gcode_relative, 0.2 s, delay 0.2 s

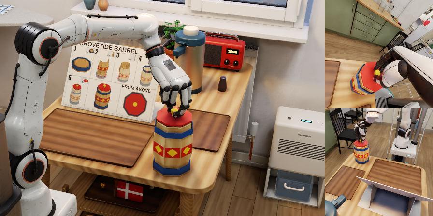R 458 -354 985, 1 -1 -100, -51 -86 0, 15, tips 21 46 176, 34 83 178, 9 83 178, -14 61 79, -31 59 72. Base. Camera -979 -695 1772, 85 23 -47, 28 -96 4

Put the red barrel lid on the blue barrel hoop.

G91 G1 X-0.9 Y-0.3 Z-3.4 A0.0 B0.0 C0.0 S0.3
